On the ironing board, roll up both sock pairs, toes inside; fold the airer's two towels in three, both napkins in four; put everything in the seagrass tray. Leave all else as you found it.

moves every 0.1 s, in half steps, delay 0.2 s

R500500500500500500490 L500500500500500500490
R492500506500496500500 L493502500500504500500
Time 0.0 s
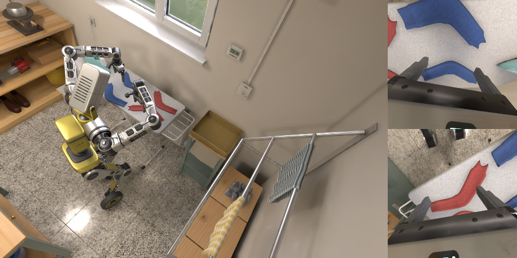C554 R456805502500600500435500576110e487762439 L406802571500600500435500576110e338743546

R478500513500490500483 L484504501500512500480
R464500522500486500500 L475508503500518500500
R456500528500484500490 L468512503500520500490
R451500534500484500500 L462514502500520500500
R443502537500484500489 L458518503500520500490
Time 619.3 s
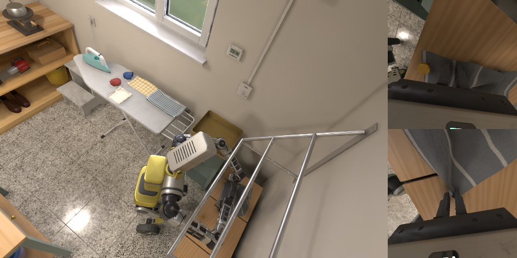C554 R622897349502600503583500444013e588817288 L653899404502599510596501472014e605809441

L512508499
hold
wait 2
R502502503 L504512502
R503502505 L506516501
R503500508 L504518502
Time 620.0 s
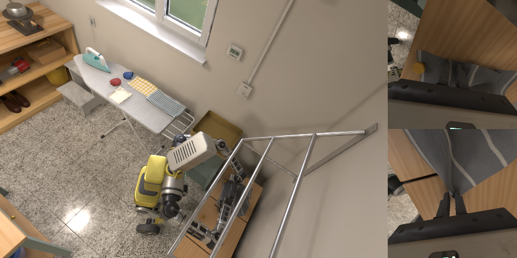C554 R622897349502600503583500444013e588817288 L655899404502599510596501472014e605810439

R505500507 L504520502
R505502507 L508522501
R505502507 L512522499
L514522500500500497500
L516522499500500497503
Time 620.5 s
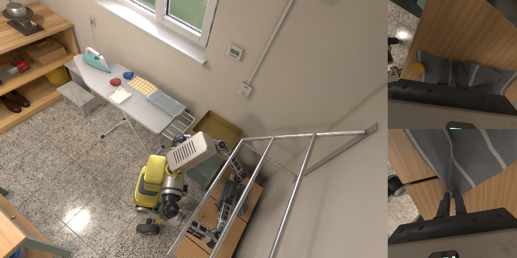C554 R623896350502600503583500444013e589817289 L655899404502599510596501472014e605811439

L520522498
L520522498
L520522498
L520522498
L522522497
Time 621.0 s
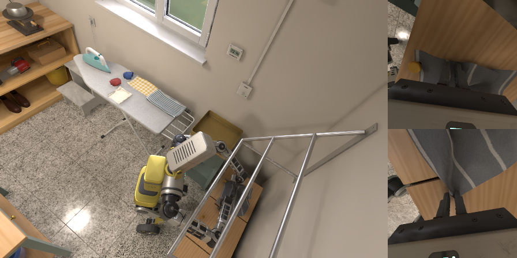C554 R623896351502600503583500444013e589817290 L657899403502599510596501472013e605812436

L520522498
hold
hold
L508522501
hold
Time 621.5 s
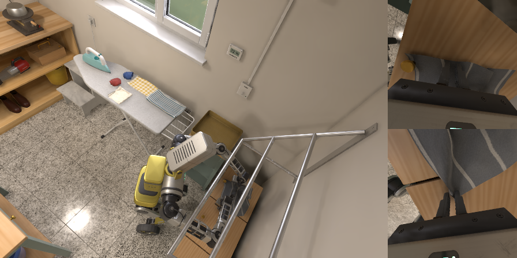C554 R623896351502600503583500444013e589817290 L660899402502599510596501472014e605814433

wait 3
R503504500
R503506500
hold
hold
R503502500
hold
R502502496
R500502493
R498502487
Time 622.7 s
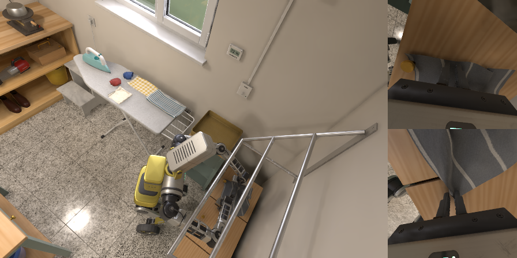C554 R623897351502600503583500443013e589817290 L660899402502599510596501472014e605814433

R497504485
R500504486
R498504487498500501500
R498502487
R498502487
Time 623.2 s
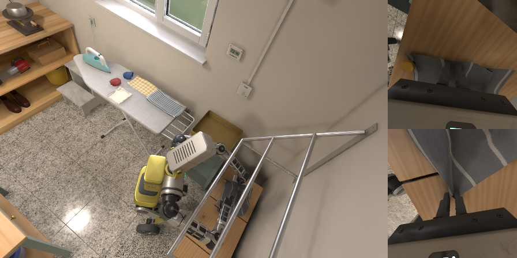C554 R622897348503600503583500444013e588817287 L660899402502599510596501472014e605814433

R500504486
R500504486
R499504484
R499504484
hold
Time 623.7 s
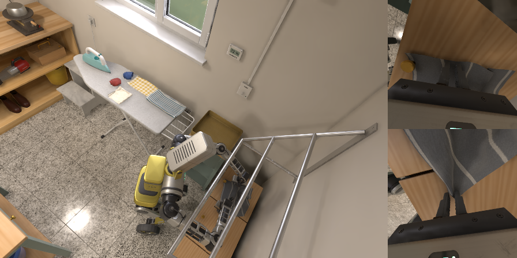C554 R622897346503600504583500444013e587816285 L660899402502599510596501472014e605814433

R499504491
hold
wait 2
L507522500
R501504492 L510522498
R503504490 L512522496
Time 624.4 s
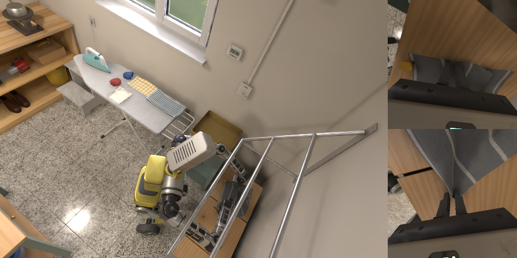C554 R621897345503600504583500444013e586816284 L661899402502599510596501472014e605814433

R504504492 L514522495
R505504494 L514522492
R508504494 L514522492
R509504496 L514522492
R508504497 L516522491
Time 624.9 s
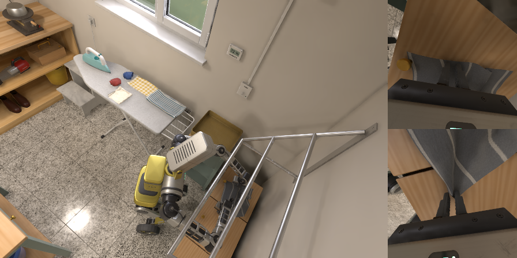C554 R622897345503600504583500444013e586816284 L662899401502599510596501472013e605815429

R508504497 L518522490
R510502503500500500495 L507522493
hold
hold
hold
